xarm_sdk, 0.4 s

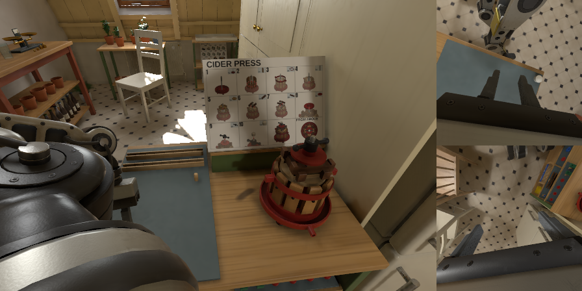R 369 -283 428, 0 0 -100, 0 100 0, 110. L 74 383 125, -18 -44 -88, -92 40 -1, 38. Base. Head 52 37. Camera 94 68 545, 50 63 -60, 78 -62 0
right.set_servo_cartesian([368.8, -283.0, 428.5, 180.0, 0.0, -180.0])
right.set_gripper_position(850)
left.set_servo_cartesian([73.7, 382.9, 124.7, -179.5, -28.4, -113.9])
left.set_gripper_position(293)
base.move(0.0, 0.0, 0.0)
head.move(51.6, 36.7)

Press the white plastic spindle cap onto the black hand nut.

right.set_servo_cartesian([368.8, -282.9, 428.6, 180.0, 0.0, -180.0])
left.set_servo_cartesian([-6.2, 404.8, 87.8, -179.8, -33.2, -120.3])
base.move(-0.2, 0.0, 0.0)
